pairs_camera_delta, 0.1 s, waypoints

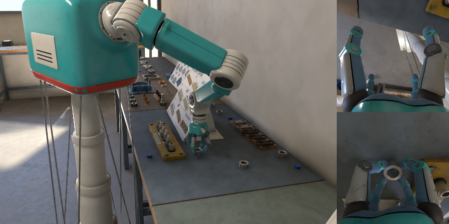R 120 154 1254, 0 94 33, -85 -17 50, 29, tips 0 -21 123, 22 0 122, 0 21 122, -21 0 123. L -232 -156 1543, 0 94 33, 95 10 -28, 126, tips 0 73 123, 73 0 123, 0 -73 123, -73 0 123. Base. Camera 597, -1 -94 -34

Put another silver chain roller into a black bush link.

R: position x=-2 y=-18 z=-5 rotation rx=-0.4 ry=+0.2 rz=-0.3 grip=-15 thumb thumb_x=+0 thumb_y=+15 thumb_z=-8 index index_x=-22 index_y=+0 index_z=-12 middle middle_x=+0 middle_y=-22 middle_z=-12 ring ring_x=+23 ring_y=+0 ring_z=-12 | L: position x=+0 y=+0 z=+0 | base forward=-1 left=+0 turn_left=+0.0
